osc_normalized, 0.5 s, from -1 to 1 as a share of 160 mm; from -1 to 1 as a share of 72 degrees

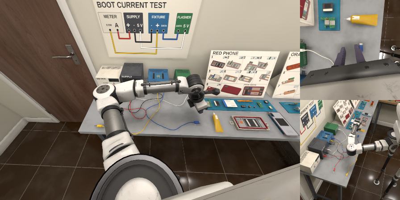R 547 -375 85, 0 -43 -90, -100 4 -1, 28. Camera 246 -18 595, 64 -15 -76, -24 -97 0

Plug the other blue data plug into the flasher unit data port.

[-0.185, 0.040, -0.079, 0.001, 0.000, -0.160, 0.49]
